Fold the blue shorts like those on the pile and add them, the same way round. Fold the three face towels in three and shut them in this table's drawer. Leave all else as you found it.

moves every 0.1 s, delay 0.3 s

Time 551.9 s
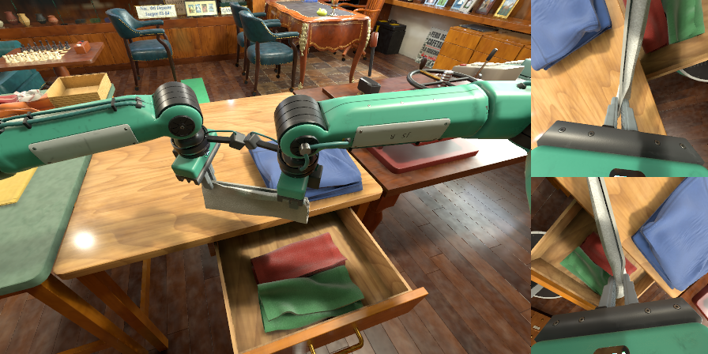C542 R519601341505598521520479596014e610543327 L470603351505597522480523405008e381553306 E492542

R527506510502485500500e529509479 L525507485502485500500
R524508511502485500500 L525508485502485500500
R522510512502486500506 L524510486502486500500
R519515512502487500500 L522515488502486500500
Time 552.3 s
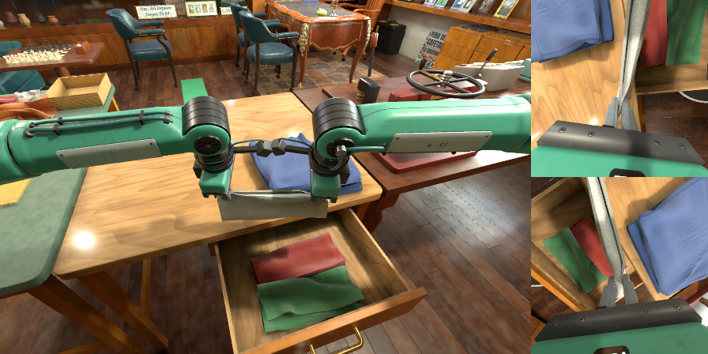C542 R531604346499597524499476597013e623546318 L481605344500597525501525403008e390552312 E492542

R516519511503488500506 L520520490503487500500
R513523509503489500500 L517524492503489500500
R510526507503491501506 L513526493503491500500
R506528505504494501500 L509528495503494501500
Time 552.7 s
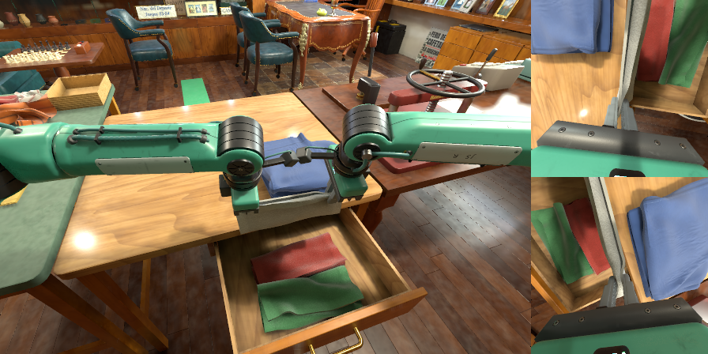C542 R539609351494596526482473595013e632551311 L489611340494596527519528406008e402555317 E492542

R503529504504496501500 L505529497503496501500e512514503
R501530503504498501500e501512499 L502531500504497501500e508513502
R500530503504499501500 L500531502504499501500
R498530504504499501506 L499530504503500501500
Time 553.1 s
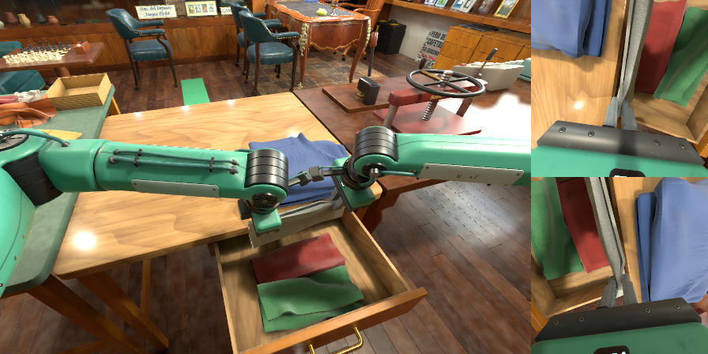C542 R543622355490595530471468590012e635557307 L495624338490595531530532410008e409562320 E492542

R497529505503499501500 L498529505502500500500
R498523505 L497523505502499500500
R498516504 L497516505
R498507502 L498507503501500500500
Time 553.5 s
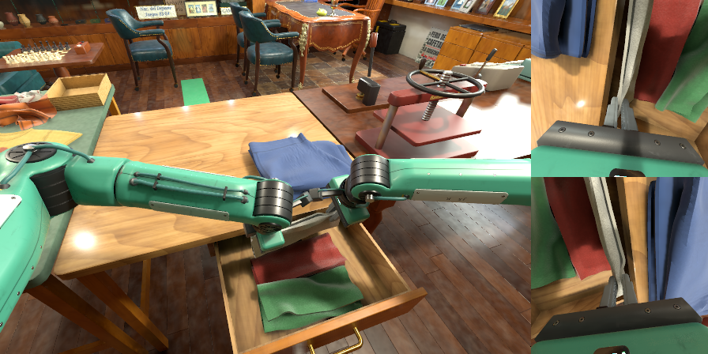C542 R542636357488593534470464588012e635563308 L495638339488593535530537412008e411569320 E492542

R499501500501500500500
L499499499
hold
hold
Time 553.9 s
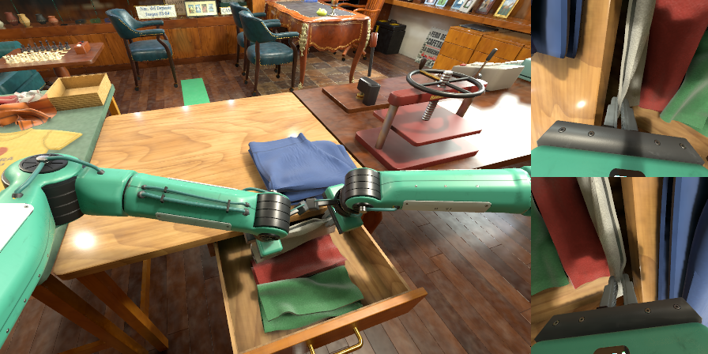C542 R542641358488593535470463588012e634565309 L495642341488593536530538412008e411571319 E492542

hold
R499498500
R498498500 L498499499
hold
hold
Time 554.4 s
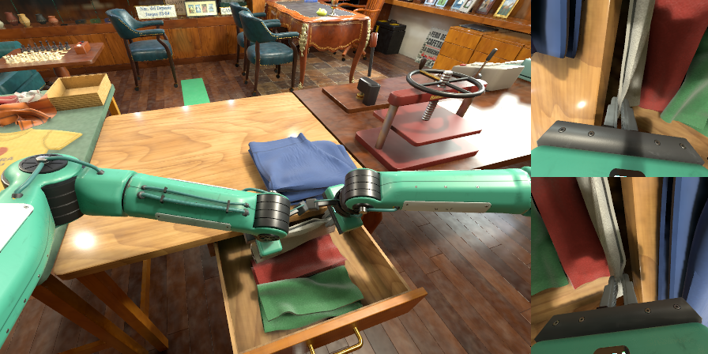C542 R542641358488593535470463588012e634565309 L495642341488593536530538412008e411571319 E492542

hold
R500499499501500501500 L499499500503500501500
R500499499502500501500 L498499502505500502500
L497500502508500503500
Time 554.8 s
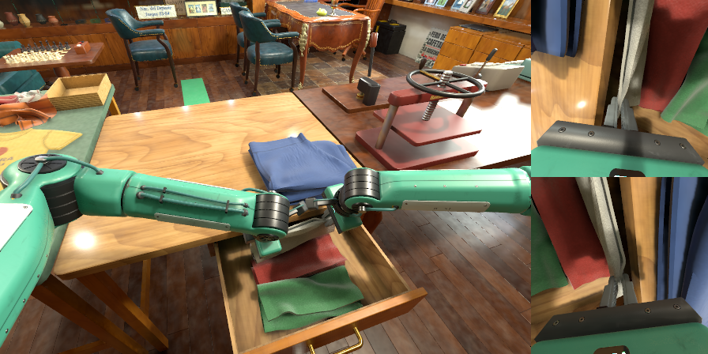C542 R542641358488593535470463588012e633565309 L494642341488593536530538412008e410571319 E492542

R499500499503500500500 L497500503510500503500
R499501499503500500500 L498501502511500504500
R499502499503500501500 L498501502512500504497
R499502500503500501500 L498503502512500504500
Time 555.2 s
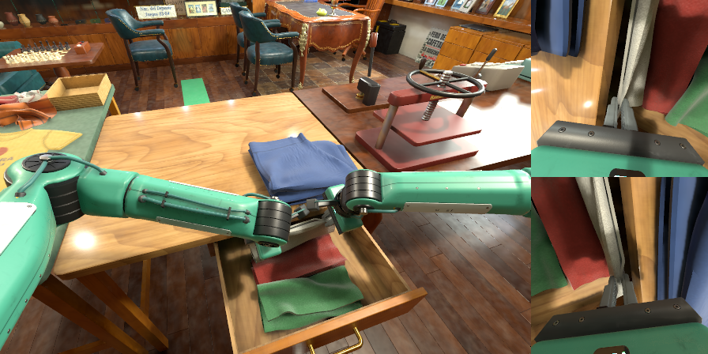C542 R542641358487592537470460587012e634566309 L494643342485588545528548417007e412571320 E492542

R499503500503500501500 L498503501511500504500e512498503
R499502501e498499502 L499502501509500503500
R500501500502500500500 L499501500507500502500
hold
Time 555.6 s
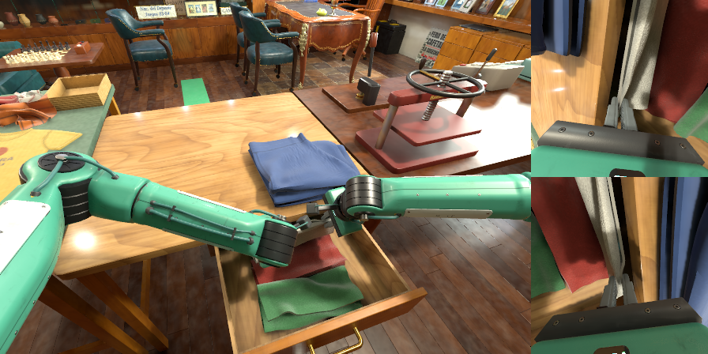C542 R542642359486590541471457585012e635567308 L493644343480578559525562426007e417571321 E492542

R500500499
L499499500
hold
hold
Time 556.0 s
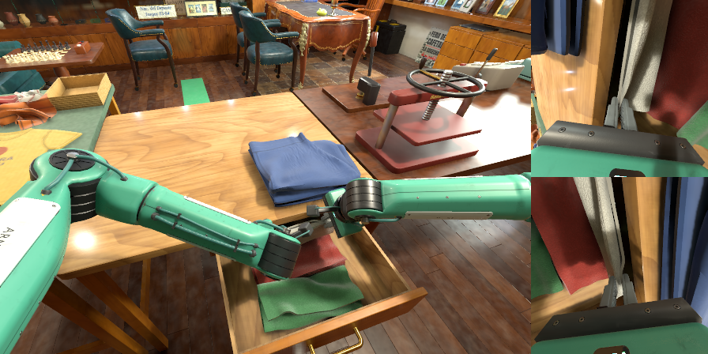C542 R542643359486590542471456585012e634566308 L493644344479574563524567430007e419570321 E492542

hold
R500499498499500500500 L500500496500500500500
R500501496 L501501493498499500500
R501502493498500499500 L502502489496499499500
R502504491498500498500 L503503487495500499500
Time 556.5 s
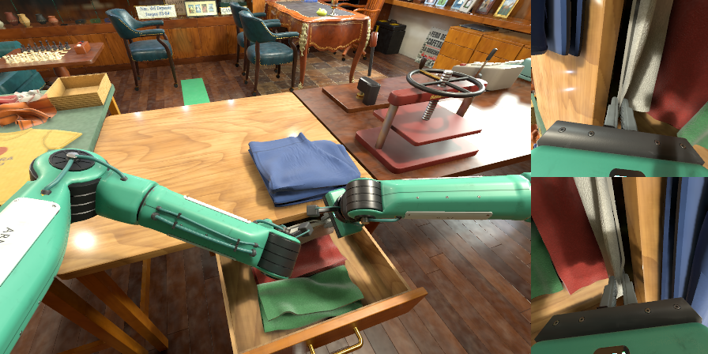C542 R542643359485590541471456585012e634566308 L493645343479575563524566429007e419571321 E492542

R502505491497500498500 L503504486494500498500
R502506490497499499500 L503506486493499497500
R502506490497499499500 L503507487493498497500
R502507490497499499500 L503508487493499497500
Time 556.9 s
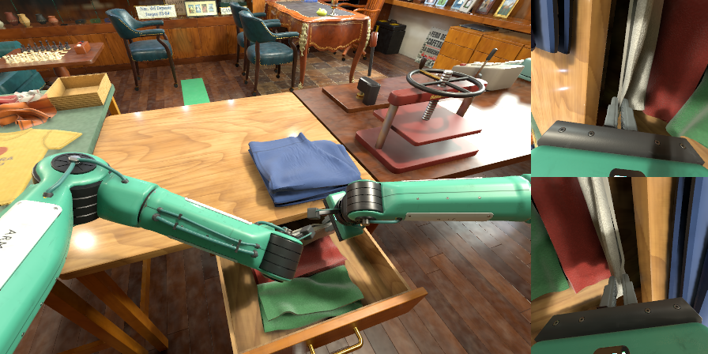C542 R543645356487592538470460587012e634567308 L495646338480580557526560425007e419573321 E492542

R502507490497499499500 L503508487492499497500
R502507490497499498500 L503508487492499497500
R502507490496499498500 L503508487492499497500
R502508490495498498506 L503509487491499497500
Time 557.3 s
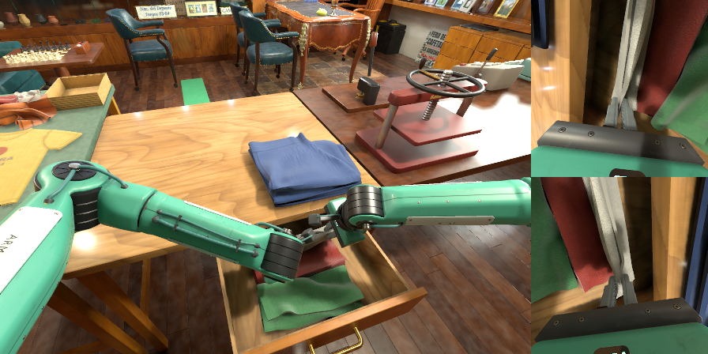C542 R544648352488593534469464588012e635568307 L496650333482586547530551419007e417577320 E492542

R502508490495498498500 L503509487489498496500
R502508490495499498500 L503508488489498495500e492509496
R501506491495500498500 L502506490490499496500e492505497
R501503494 L501504493493500497500
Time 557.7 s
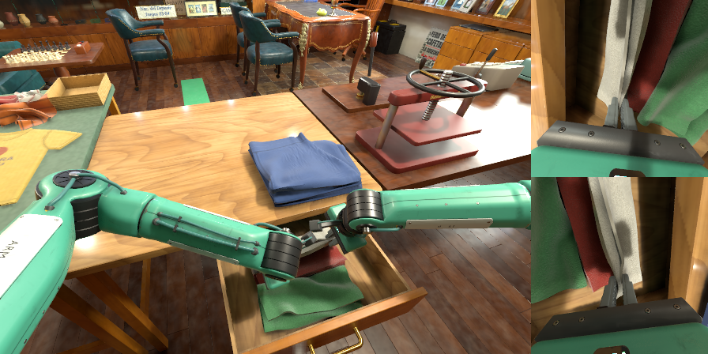C542 R545652348489596527465471589011e635568308 L498654328486593535533538414006e416581319 E492542

R501501497498500499500 L500502496496500498500
hold
hold
hold
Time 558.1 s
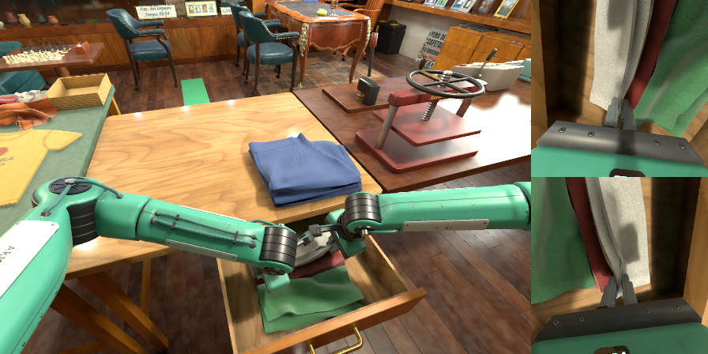C542 R546655346491597522465476590011e634569308 L499656325490596526535527411006e414583318 E492542

R500498498499500499510 L500499498497500499505
R500498498497500499500 L500499497494500498515
R500497497495500498500 L500498496492500497500
R500496496493500497510 L501497495491500496510
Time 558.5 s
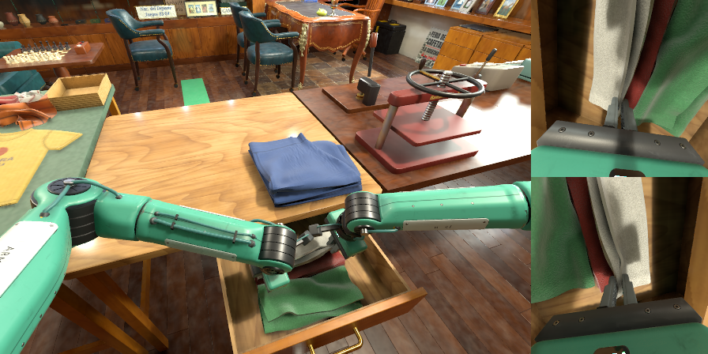C542 R546654345492597522465477591017e634569308 L499656325490597524535526410009e413583318 E492542

R500496495492500497500 L501496494490500495500
R501496494492500497509 L501496494489500495509
R501495493493500497500 L502494493490500496500
R501493493494500497500 L502492493491500497500
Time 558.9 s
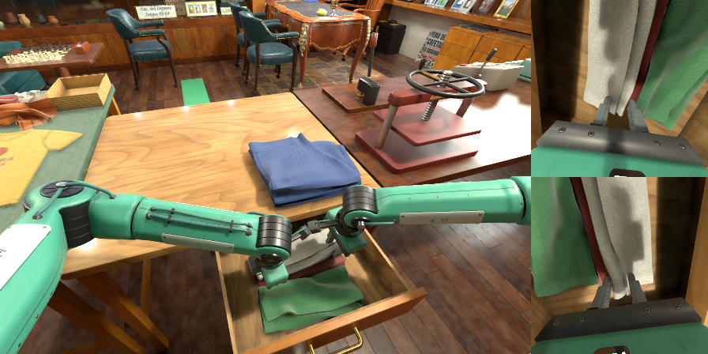C542 R546653344496599511464489593040e632568310 L499655323497600509536510407040e410585317 E492542

R501491493495500498500 L501490494494500497500
R501490494496500498500 L500489494496501498500
R501488495498501499500 L500488495
R501487496 L500488496499501500500
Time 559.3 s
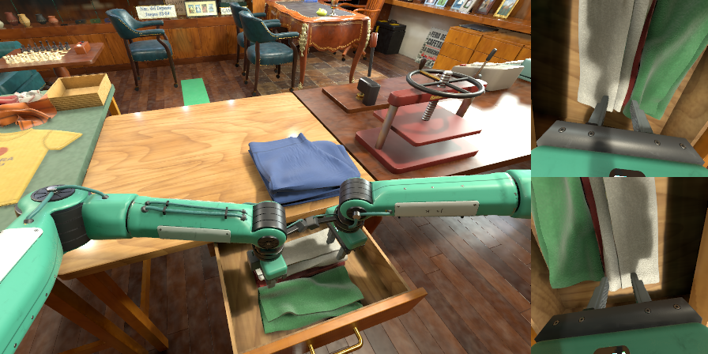C542 R547651341499600502464498593041e631566312 L500652321501600498536497407040e408586316 E492542

R500487496499501500500 L500488497
R500488496e499492501 L500488498500501500500
R500487496500501499500e501492500 L500488499e500490503
R500487497 L500488498500501500500e500492502
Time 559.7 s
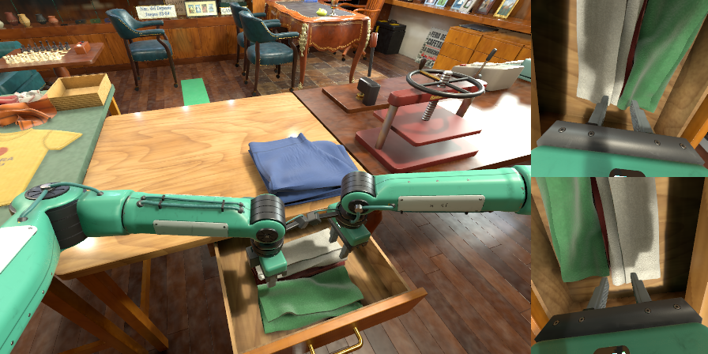C542 R547645340500600500465500594041e632564311 L500647319501600496535496406040e407584316 E492542

R500487497500501500500 L500488498e499494501
R500487497500501500500 L499489498500501500500
R500487497500501500500 L499488499
R500488497 L500488499500501500500
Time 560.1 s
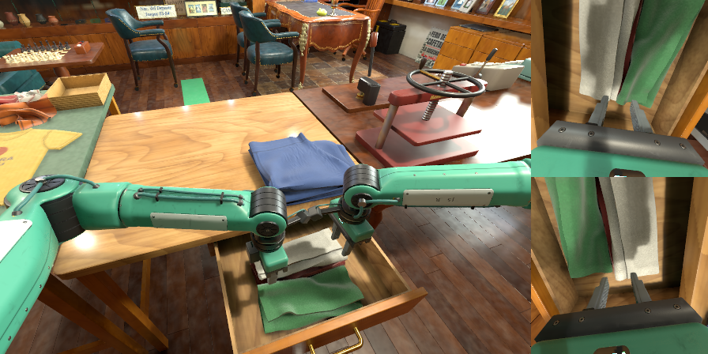C542 R548640339500600500466500594041e633561310 L500642319501600496534496406040e407580317 E492542

R500490497500501500500 L500490499
R500492498 L499493499
R500495499
L499499499
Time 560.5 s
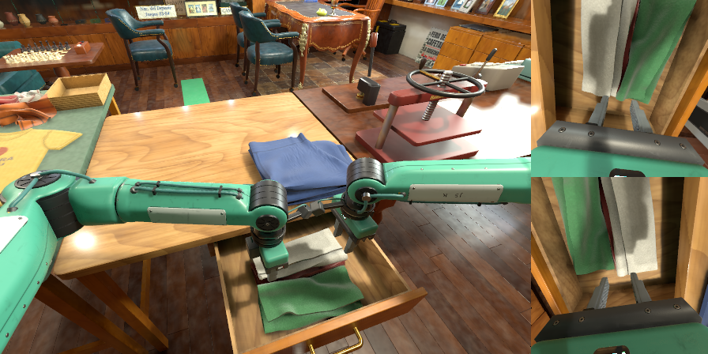C542 R548636338500600500468500595041e634560309 L501637319501600496533496406040e407578318 E492542

hold
hold
R500492499500502500500 L500493499503501500500
R501482499500503500500 L500485499507502501497
R503471500500505500500 L500480498511503503500
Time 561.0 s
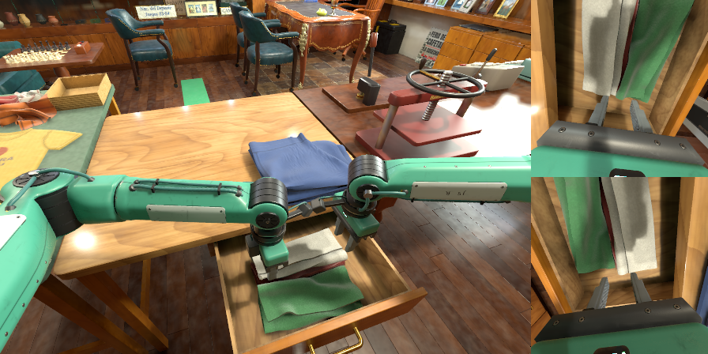C542 R548635338500600500468500595041e634559309 L500637319501600496533496406040e407577318 E492542

R506464502500507500500 L500479498513503503500
R509463502500507500500 L500481499514503503500
R511465502500507500500e508486489 L501485499514503503500
R514468503500507499500 L506489501515504504500
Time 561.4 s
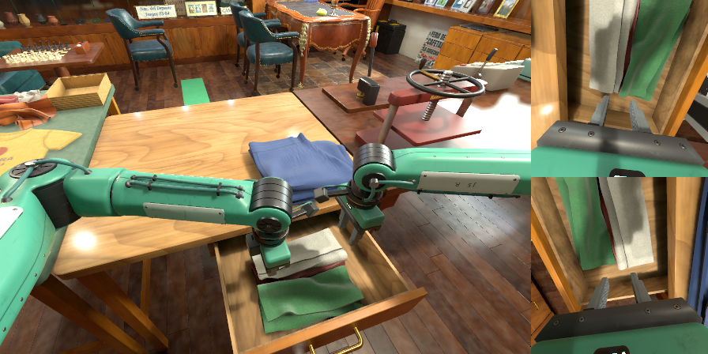C542 R550622339500600500476500597041e636556306 L501629319498599513528513405037e409571319 E492542

R519470503500508499500 L511491502516504504500
R524472504500508500500 L516492503515504504500
R527473504500507500500 L519492504515504504497
R529473504500507500500 L520493505514503503500
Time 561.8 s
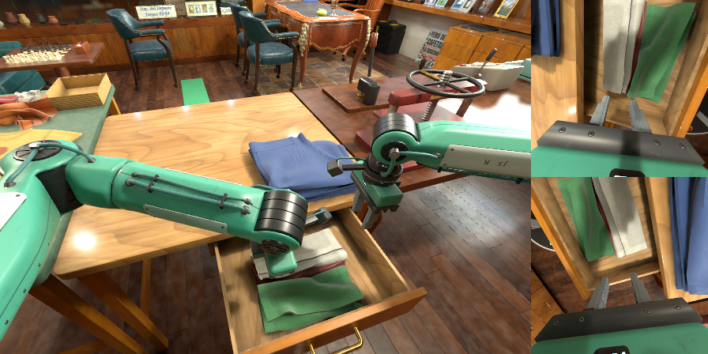C542 R556610340500600500485500599041e641551300 L503625320494594532523533408037e417564321 E492542

R530474504500506499500 L521494504513503503500e532488503
R530474505500506499500 L521494504512503503500e532487502
R529475505500506500500 L521494504511503503500
R524480503500505500500 L517496503509502502500
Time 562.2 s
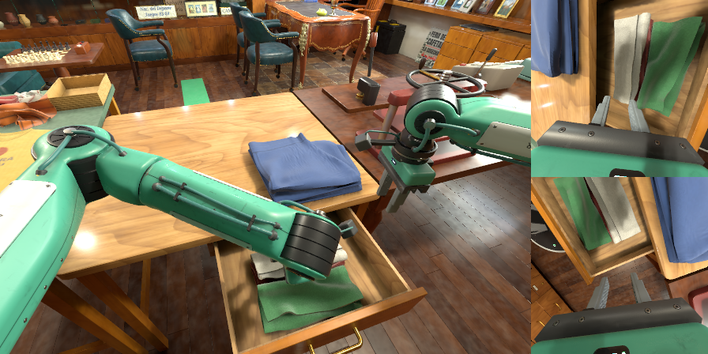C542 R569599342500600500496500600041e647550291 L512622322492585551516552416034e430559323 E492542

R517485502500503499500 L512498502507502501500
R508491501 L506498501
hold
R499499499500500500500
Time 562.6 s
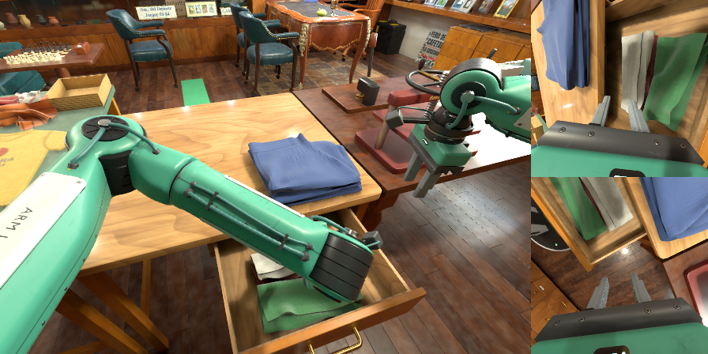C542 R580591344500600500503500600041e650550285 L520621324491577563511564424034e441556324 E492542

hold
hold
B493498503
B482495507
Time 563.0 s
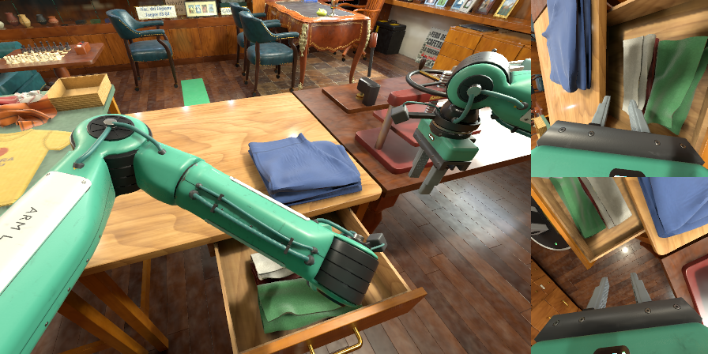C542 R580590344500600500503500600041e650550284 L520621324491577563511564424034e442556323 E492542

L500498496501500500500 B469492512
B458489516
B449486519
L499499499 B443485521
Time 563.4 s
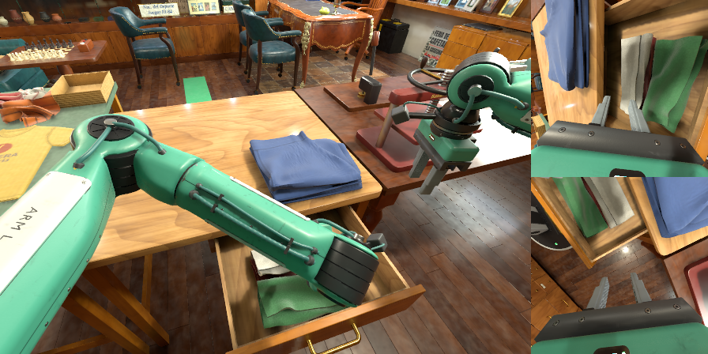C543 R580591344500600500503500600041e650550284 L520621323491577564511564424034e442556325 E492542

B439484523
B439483523
B442484522
B447486520
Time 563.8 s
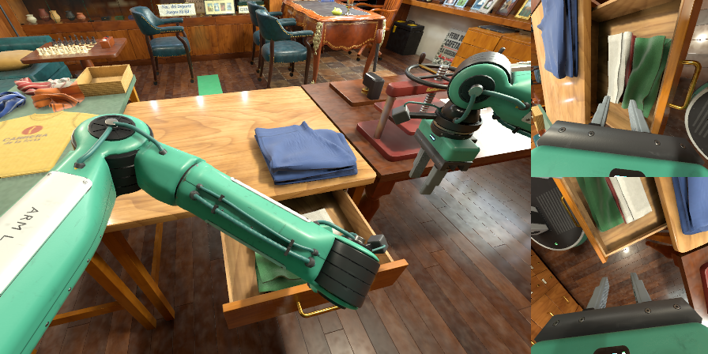C542 R580590344500600500503500600041e650550286 L520621324491577564511564424034e442556327 E492542

B455488517
B466491513
B478494508
hold
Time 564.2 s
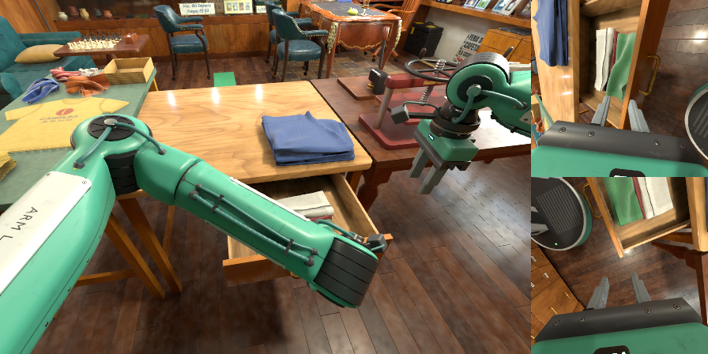C542 R580590345500600500503500600041e650550285 L520621324491576564511564424034e442556324 E492542

hold
hold
hold
hold
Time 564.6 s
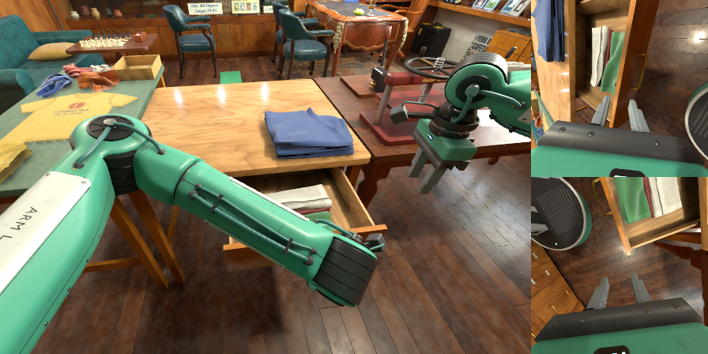C542 R580591345500600500503500600041e650550284 L520621324491577564511564424034e442556323 E492542

hold
hold
hold
L501504500503500500500
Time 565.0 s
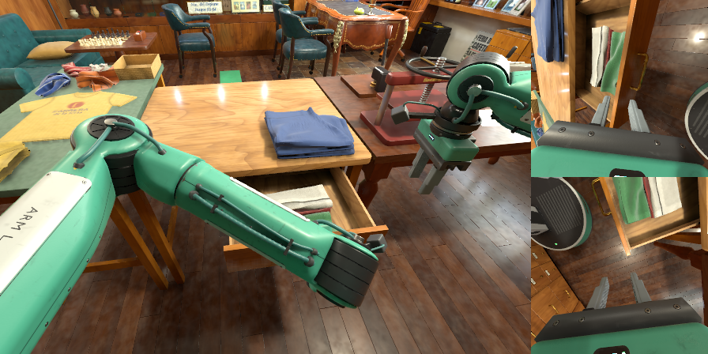C542 R580590344500600500503500600041e650550284 L520621324491577564511564424034e442556324 E492542

L504510500506500501500
L506517501509500501500
L508522502511500502500
L508524502513500502500
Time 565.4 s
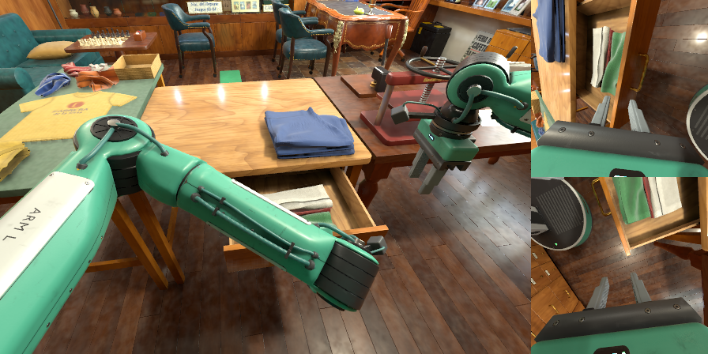C542 R580590344500600500503500600041e650550284 L521623324491574567510567427034e445557323 E492542

L508523502514500502500
L507524502513500501500
L506524502512500501500
L505524502511501501500e519523493
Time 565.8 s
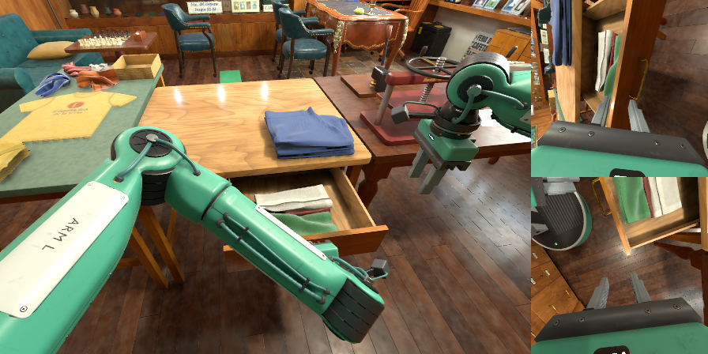C542 R580590344500600500503500600041e650550284 L525634326489560579508580440034e456563322 E492542

L505524501510501502500e512532493
L504525501510500501500e509537492
L504524502509500501500e507536491
L503519502508500501500e502532492
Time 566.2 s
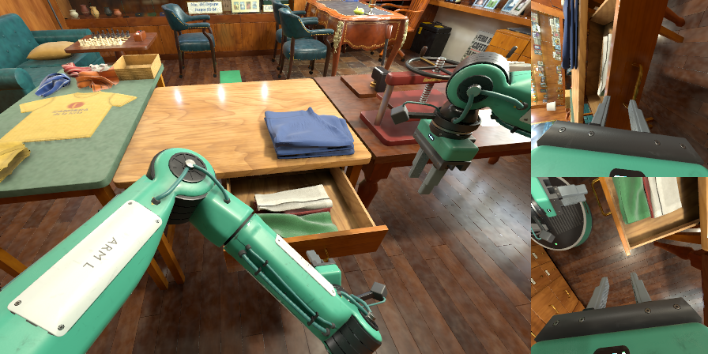C542 R580591344500600500503500600041e650550284 L527645327488546588506589455034e464573319 E492542

L501514501506500501500e499527493
L500507500e498516496
L500502499
hold
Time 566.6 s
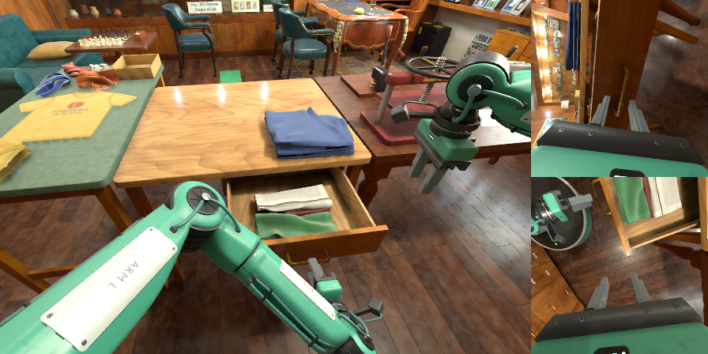C542 R580590344500600500503500600041e650550284 L529653328487535593505594465034e466587315 E492542

hold
L499499503e496503500
L498501506500500500497e492507500
L497503510e489511500
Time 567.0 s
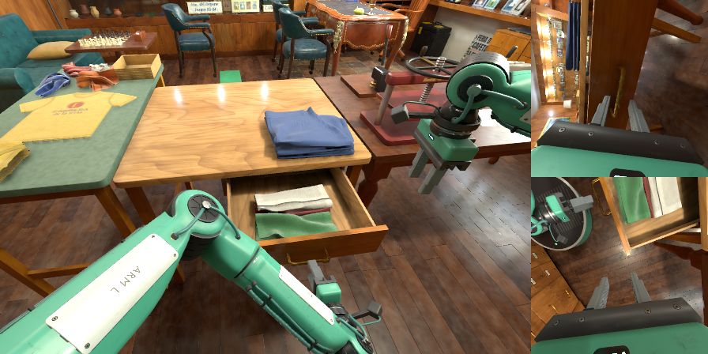C542 R580590344500600500503500600041e650550284 L529654328487534593505594466034e465588315 E492542

L497504512e486514499
L497504514e485516498
L497504514e486515498
L498504511e489513498
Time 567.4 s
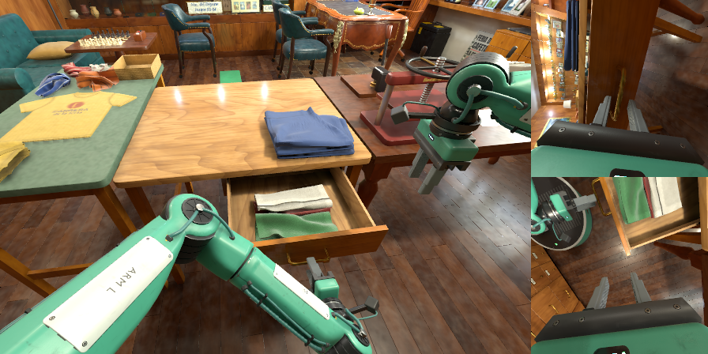C542 R580590344500600500503500600041e650550284 L528656332487535593505594466031e461593315 E492542

L499502507501501500500e492509498
L499500503
hold
hold
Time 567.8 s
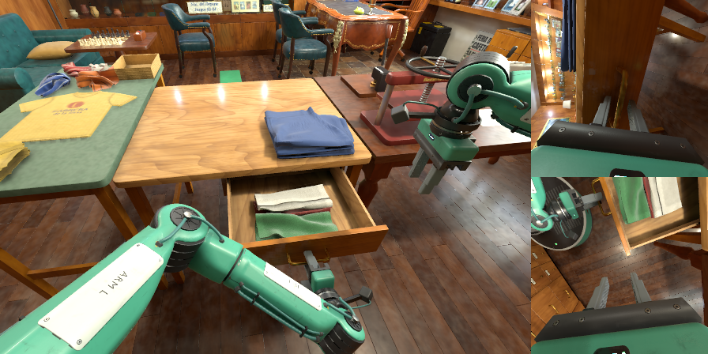C542 R580590344500600500503500600041e650550284 L528657337487534593505594466031e456598314 E492542

hold
hold
L499499499500500500469
hold
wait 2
